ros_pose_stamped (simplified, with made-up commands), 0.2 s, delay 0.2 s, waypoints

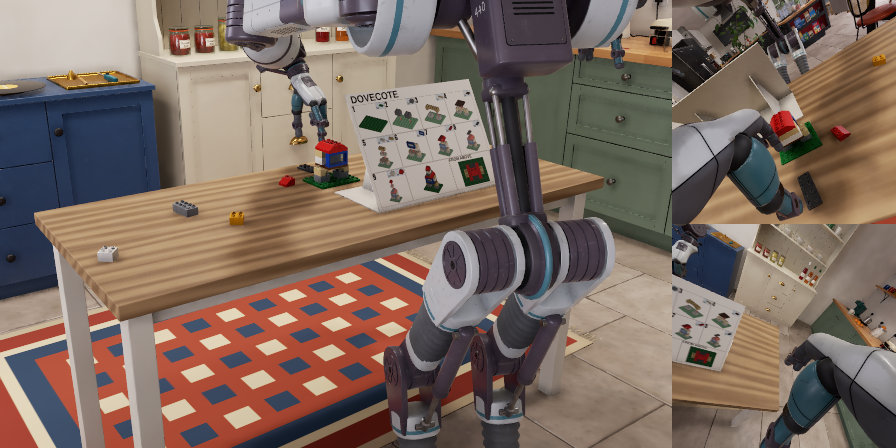R 406 -489 352, 0 0 -100, 100 0 0, 119, tips 21 -14 152, 30 130 154, 6 130 155. L 795 154 108, -2 -2 -100, 90 44 -2, 54, tips 22 -7 154, 22 -108 155, 9 -55 93. Base. Camera -1159 608 594, 90 -25 -35, -26 -97 0
right_pose: {position: {x: 0.4057, y: -0.4894, z: 0.3521}, orientation: {x: 0.707, y: 0.707, z: 0.000, w: 0.002}}
right_gripper: {position: 0.1190}
right_thumb: {thumb_x: 0.0213, thumb_y: -0.0136, thumb_z: 0.1519}
right_index: {index_x: 0.0300, index_y: 0.1296, index_z: 0.1536}
right_middle: {middle_x: 0.0057, middle_y: 0.1303, middle_z: 0.1545}
left_pose: {position: {x: 0.7947, y: 0.1538, z: 0.1081}, orientation: {x: -0.527, y: -0.850, z: 0.011, w: 0.003}}
left_gripper: {position: 0.0540}
left_thumb: {thumb_x: 0.0217, thumb_y: -0.0067, thumb_z: 0.1537}
left_index: {index_x: 0.0218, index_y: -0.1075, index_z: 0.1547}
left_middle: {middle_x: 0.0087, middle_y: -0.0546, middle_z: 0.0929}
base: {forward: 0.0000, left: 0.0000, turn_left: 0.000}

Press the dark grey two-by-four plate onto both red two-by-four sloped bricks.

right_pose: {position: {x: 0.4056, y: -0.4891, z: 0.3509}, orientation: {x: 0.707, y: 0.707, z: 0.000, w: 0.000}}
left_pose: {position: {x: 0.8045, y: 0.1594, z: 0.0501}, orientation: {x: -0.526, y: -0.851, z: 0.002, w: 0.000}}
left_gripper: {position: 0.0437}
left_thumb: {thumb_x: 0.0218, thumb_y: -0.0152, thumb_z: 0.1492}
left_index: {index_x: 0.0219, index_y: -0.1003, index_z: 0.1487}
left_middle: {middle_x: 0.0087, middle_y: -0.0548, middle_z: 0.0922}
base: {forward: -0.0005, left: 0.0000, turn_left: 0.000}
